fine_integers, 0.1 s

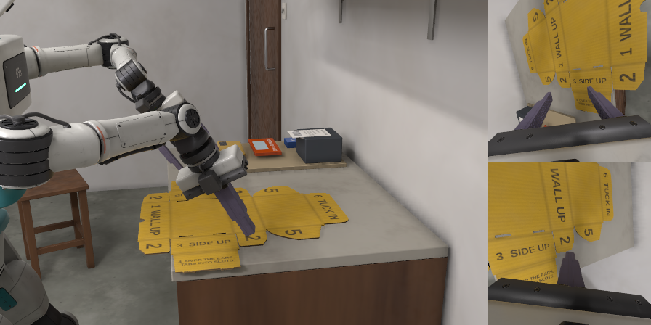R 598 -268 886, 48 7 -88, 84 -31 44, 0. L 531 67 933, 57 -7 -82, -82 3 -58, 90. Base. Camera 433 -1237 1337, 15 94 -31, 99 -17 -2
59772,-26768,88636,22781,16801,6420,0,53092,6659,93327,-18421,19373,-6520,8964,0,0,0

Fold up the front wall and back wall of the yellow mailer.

60137,-25595,88656,24668,15712,6730,0,49659,3766,93583,-18404,20159,-7992,11961,6,-3,-3
